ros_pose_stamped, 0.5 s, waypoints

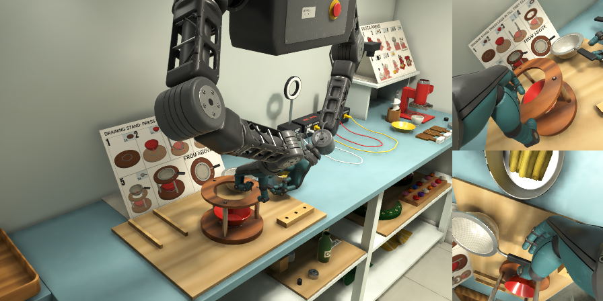R 100 -95 859, 32 94 -9, -3 -8 -100, 32, tips 15 23 124, 24 70 125, 6 70 125, -10 40 66. L -1 117 931, 7 1 -100, -100 -3 -7, 34, tips 15 -13 109, 15 -80 110, 6 -43 74, -10 -40 66. Base. Camera -708 892 1538, 66 -63 -41, -69 -73 2
right_pose: {position: {x: 0.0998, y: -0.0953, z: 0.8591}, orientation: {x: -0.727, y: 0.120, z: -0.109, w: 0.667}}
right_gripper: {position: 0.0320}
right_thumb: {thumb_x: 0.0149, thumb_y: 0.0233, thumb_z: 0.1242}
right_index: {index_x: 0.0237, index_y: 0.0704, index_z: 0.1250}
right_middle: {middle_x: 0.0064, middle_y: 0.0702, middle_z: 0.1254}
right_ring: {ring_x: -0.0099, ring_y: 0.0404, ring_z: 0.0656}
left_pose: {position: {x: -0.0015, y: 0.1169, z: 0.9305}, orientation: {x: -0.716, y: 0.697, z: -0.022, w: 0.028}}
left_gripper: {position: 0.0339}
left_thumb: {thumb_x: 0.0153, thumb_y: -0.0130, thumb_z: 0.1093}
left_index: {index_x: 0.0154, index_y: -0.0803, index_z: 0.1105}
left_middle: {middle_x: 0.0061, middle_y: -0.0435, middle_z: 0.0739}
left_ring: {ring_x: -0.0098, ring_y: -0.0404, ring_z: 0.0659}
base: {forward: 0.0000, left: 0.0000, turn_left: 0.000}

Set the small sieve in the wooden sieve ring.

right_pose: {position: {x: 0.1111, y: -0.0730, z: 0.8545}, orientation: {x: -0.726, y: 0.124, z: -0.114, w: 0.667}}
right_gripper: {position: 0.0321}
right_thumb: {thumb_x: 0.0149, thumb_y: 0.0226, thumb_z: 0.1243}
right_ring: {ring_x: -0.0098, ring_y: 0.0404, ring_z: 0.0657}
left_pose: {position: {x: 0.0391, y: 0.2020, z: 0.9644}, orientation: {x: -0.617, y: 0.786, z: -0.014, w: 0.020}}
left_gripper: {position: 0.0343}
left_thumb: {thumb_x: 0.0151, thumb_y: -0.0128, thumb_z: 0.1094}
left_index: {index_x: 0.0159, index_y: -0.0816, index_z: 0.1097}
left_middle: {middle_x: 0.0061, middle_y: -0.0435, middle_z: 0.0740}
left_ring: {ring_x: -0.0099, ring_y: -0.0411, ring_z: 0.0651}
base: {forward: -0.0001, left: 0.0000, turn_left: 0.000}
